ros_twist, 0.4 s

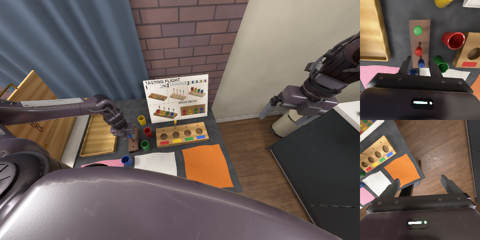R 438 -264 406, 0 0 -100, 0 -100 0, 110. L 349 387 98, 0 0 -100, 36 -93 0, 45. Base. Camera 123 19 753, 53 14 -84, 25 -97 0

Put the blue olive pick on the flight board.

right_twist: {linear: {x: 0.000, y: 0.000, z: 0.000}, angular: {x: 0.00, y: 0.00, z: 0.00}}
right_gripper: {position: 0.110}
left_twist: {linear: {x: 0.001, y: -0.002, z: 0.000}, angular: {x: -0.01, y: 0.01, z: 0.00}}
left_gripper: {position: 0.031}
cmd_vel: {linear: {x: 0.000, y: 0.000}, angular: {z: 0.000}}
